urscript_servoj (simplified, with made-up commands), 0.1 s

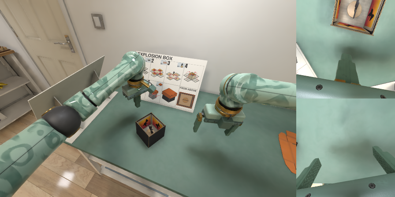R joints 102 58 -97 121 119 -101 102, 430 -251 930, 1 1 -100, -14 -99 -1, 110. L joints 77 4 -53 66 108 -141 -39, 579 46 930, 0 0 -100, -61 79 0, 0. Torso joints 283. Base. Camera 172 -2 1326, 75 -1 -66, -1 -100 0
right: servoj([1.7793, 1.0168, -1.6997, 2.1063, 2.0789, -1.7679, 1.7761])
right: rq_move(0)
left: servoj([1.3509, 0.0651, -0.9308, 1.1490, 1.8853, -2.4574, -0.6883])
left: rq_move(255)
set_torso([0.283])
set_base([0.000, 0.000, 0.0000])

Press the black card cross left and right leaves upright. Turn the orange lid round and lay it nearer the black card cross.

right: servoj([1.7878, 1.0407, -1.7078, 2.0967, 2.0824, -1.7766, 1.8036])
set_base([0.000, 0.000, -0.0001])
